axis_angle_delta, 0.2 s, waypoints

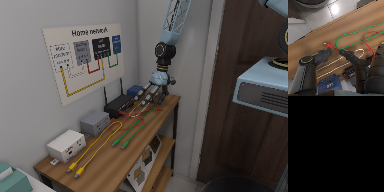R 582 91 58, 3 20 -98, 17 96 20, 19, tips 0 -23 176, 30 122 159, 0 20 178, -30 125 156. Camera 55 731 483, 63 -65 -43, -72 -69 -2

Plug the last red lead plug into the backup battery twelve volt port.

position: 0.0 -0.3 0.2; rotation: -0.15 0.04 -0.99 20.3; gripper: 1.9; thumb: 0.0 0.0 0.0; index: 0.0 0.3 -0.2; middle: 0.0 0.0 0.0; ring: 0.0 0.0 0.0
